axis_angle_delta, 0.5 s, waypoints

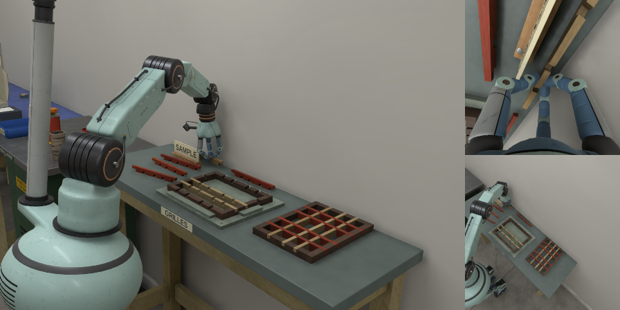R 594 316 28, 11 0 -99, 99 -2 11, 4, tips 0 -13 145, 6 7 142, -4 7 143. Base. Camera -508 -1046 633, 63 71 -32, 75 -66 3

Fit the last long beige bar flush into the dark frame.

position: -1.9 -4.6 5.3; rotation: 0.07 1.00 0.03 1.1; gripper: 1.3; thumb: 0.0 2.1 -1.3; index: -1.9 -1.5 -1.6; middle: 2.0 -1.6 -1.7
base: 0.0 0.0 0.0
